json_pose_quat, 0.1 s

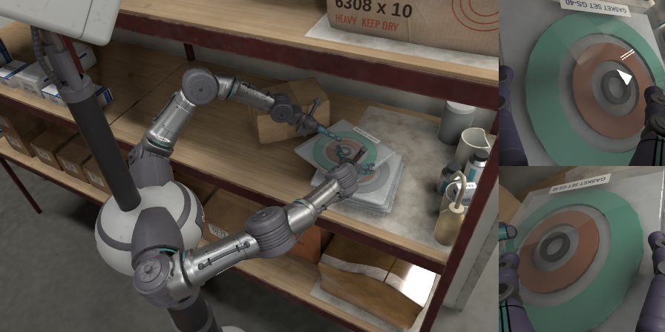R 545 63 1248, 53 74 -41, 66 -67 -35, 83, tips 0 -50 96, 8 49 97, -8 57 93. L 519 172 1249, 75 -17 -63, 10 -92 37, 83, tips 0 50 96, 8 -50 96, -8 -56 94. Camera 172 -671 2033, 9 71 -70, 97 -23 -11
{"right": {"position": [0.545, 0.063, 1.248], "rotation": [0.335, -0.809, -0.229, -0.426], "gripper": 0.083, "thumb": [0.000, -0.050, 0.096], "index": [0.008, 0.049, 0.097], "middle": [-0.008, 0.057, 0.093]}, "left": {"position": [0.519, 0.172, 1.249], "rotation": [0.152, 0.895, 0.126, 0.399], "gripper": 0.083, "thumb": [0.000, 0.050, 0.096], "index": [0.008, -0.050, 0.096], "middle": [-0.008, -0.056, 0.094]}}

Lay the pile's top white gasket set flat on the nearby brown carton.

{"right": {"position": [0.541, 0.069, 1.251], "rotation": [0.342, -0.807, -0.231, -0.422], "gripper": 0.077, "middle": [-0.008, 0.032, 0.101]}, "left": {"position": [0.519, 0.174, 1.252], "rotation": [0.154, 0.895, 0.123, 0.399], "gripper": 0.076, "index": [0.008, -0.046, 0.098], "middle": [-0.008, -0.034, 0.101]}}
